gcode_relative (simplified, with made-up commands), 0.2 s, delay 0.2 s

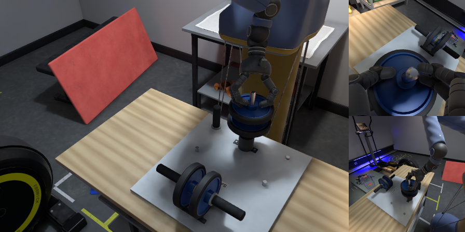R 589 183 231, 62 27 -74, 54 -83 15, 48, tips 0 -36 159, 15 31 159, -15 38 165. Camera 1461 477 947, -62 -45 -64, -56 83 -5

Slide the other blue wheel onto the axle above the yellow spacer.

G91 G1 X0.5 Y-3.7 Z32.0 A-0.1 B0.4 C1.2 S48.4
